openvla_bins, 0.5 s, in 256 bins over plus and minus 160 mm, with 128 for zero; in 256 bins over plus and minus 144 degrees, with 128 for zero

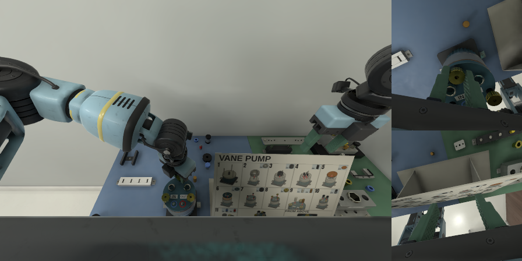R 330 44 377, 0 70 72, 100 1 -1, 60. L -56 162 491, 1 70 72, 79 43 -43, 24. Base. Head 0 46. Camera 622, 0 -70 -72

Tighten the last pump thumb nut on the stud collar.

128 128 128 128 128 128 140 129 128 128 128 130 130 33 128 128 128 128 128
